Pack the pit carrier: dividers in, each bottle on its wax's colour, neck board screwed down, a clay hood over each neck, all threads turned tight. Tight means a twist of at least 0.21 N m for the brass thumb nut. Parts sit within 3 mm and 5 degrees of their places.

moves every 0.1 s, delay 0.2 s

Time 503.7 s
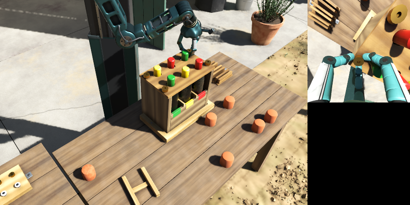C545 R544686521500600500446500416025t500478651i518510652m482510652e473652501

R501500500500468500500t500507497i489494495m510494495
R500500500500496500500t500513494i482490490m518490490
R499499500500528500500t500511496i486492493m515491493
R499499500500549500500t500509496i488493494m514492493
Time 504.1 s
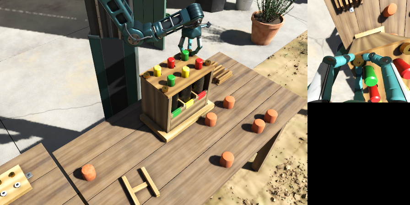C545 R545687521500600500488500401022t500480651i516509651m483510651e479650501

R499499500500556500500i487493494
R499499500500549500500t500505498i493496497m507496497
R500499500500533499500t500500499i499500500m500500499
R500499500500505499500t500499500i501500500m499500500
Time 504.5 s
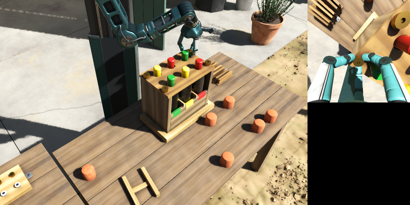C545 R544686521499600500426499433022t500480651i516509651m483510651e471653502

R499499500500473500500
R500500500500451500500
R501500500500444500500
R501500500501452500500t500501500i496498499m503498499
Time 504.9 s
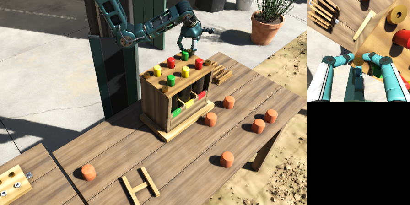C545 R544686521500600499447499415025t500478651i518510652m482510651e473652501

R501500501501468500500t500508497i487492493m512493494
R500500500500496500500t500515493i479488487m520488488
R499499500500528500500t500511495i485491492m515491492
R499499500500549500500t500508497i488493494m513492494
